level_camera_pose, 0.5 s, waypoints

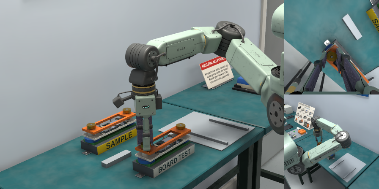R -11 518 1081, 0 100 0, -10 0 99, 27. Base. Camera 616, -1 33 94, 100 4 0
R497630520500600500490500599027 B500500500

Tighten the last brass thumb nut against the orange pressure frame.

R497630520500600500589500545017
